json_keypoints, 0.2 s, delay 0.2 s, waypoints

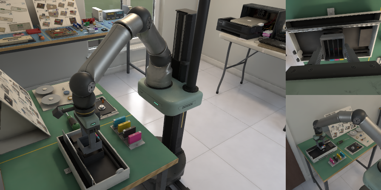R 592 297 107, 0 0 -100, 0 -100 0, 57. Camera 805 907 677, -50 -69 -52, -82 57 3
{"arm": {"points": [591.3, 296.6, 226.8, 591.5, 335.0, 106.7, 591.5, 258.1, 106.8]}}

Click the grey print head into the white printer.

{"arm": {"points": [591.3, 296.6, 220.8, 591.5, 330.0, 100.7, 591.6, 263.0, 100.8]}}
